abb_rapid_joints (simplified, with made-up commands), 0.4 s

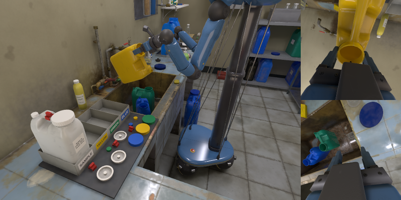R joints 12 1 126 5 -107 7, 471 -282 555, 36 1 -93, -27 -96 -11, 60. L joints 47 14 131 58 -101 155, 496 386 756, 82 -34 -45, 32 94 -13, 76. Torso joints 826. Base. Camera 92 1331 1039, 28 -80 -53, -94 -33 -1
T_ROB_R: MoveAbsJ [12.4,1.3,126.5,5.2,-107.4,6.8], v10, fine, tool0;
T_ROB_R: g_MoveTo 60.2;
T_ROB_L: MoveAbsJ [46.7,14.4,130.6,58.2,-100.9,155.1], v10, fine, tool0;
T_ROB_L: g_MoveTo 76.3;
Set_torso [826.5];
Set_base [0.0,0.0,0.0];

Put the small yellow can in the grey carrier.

T_ROB_R: MoveAbsJ [12.6,1.3,126.4,5.3,-107.3,6.7], v300, fine, tool0;
T_ROB_L: MoveAbsJ [46.7,14.2,130.8,58.4,-100.5,155.1], v300, fine, tool0;
T_ROB_L: g_MoveTo 65.9;
Set_base [-9.6,91.9,-1.0];
